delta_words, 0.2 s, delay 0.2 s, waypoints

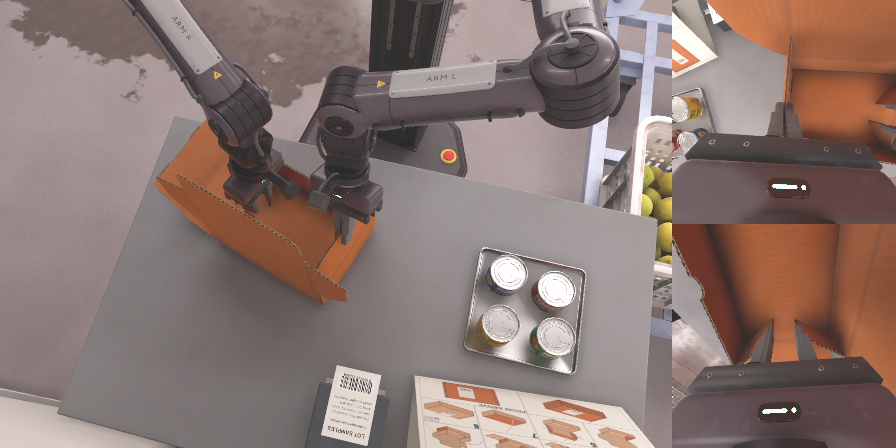R -163 1044 456, -3 100 -4, -55 -5 -83, 30. L -6 971 357, -5 91 -41, -83 19 52, 2. Base. Camera 1119, -2 93 36, 100 2 0

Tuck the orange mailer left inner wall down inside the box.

R down 10 tipaway 0 L left 2 tipleft 1 open 22 B500500500
